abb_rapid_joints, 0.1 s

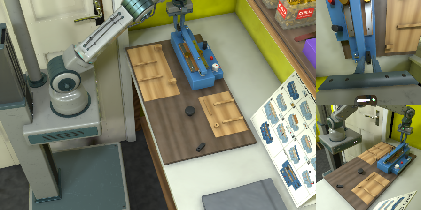R joints -8 50 43 75 -34 68 -42, 576 331 139, 0 0 -100, -99 -11 0, 20. Torso joints 468. Camera 217 -1179 1383, 11 64 -76, 98 -17 0
MoveAbsJ [-8.4,49.7,43.3,75.2,-34.3,68.0,-42.2], vmax, fine, tool0;
g_MoveTo 19.8;
Set_torso [468.2];

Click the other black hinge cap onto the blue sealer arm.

MoveAbsJ [-8.1,49.3,43.4,75.4,-34.0,68.3,-42.2], vmax, fine, tool0;
